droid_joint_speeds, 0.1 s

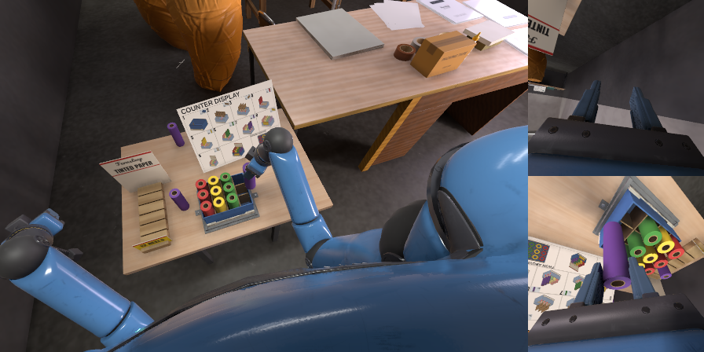R joints -5 5 120 15 -105 -32, 497 -120 1098, 30 28 -91, -69 72 -1, 40. L joints 32 -3 133 0 -78 0, 475 458 1189, 68 41 -60, -52 86 0, 47. Torso joints 845. Base. Camera 94 -23 1755, 48 -17 -86, -34 -94 0

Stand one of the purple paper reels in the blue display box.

[-0.25, -0.26, 0.22, -0.09, 0.08, 0.20, 0.99, -0.01, 0.00, 0.00, -0.01, 0.00, 0.01, 0.50, 0.000, 0.000, 0.000, 0.00]
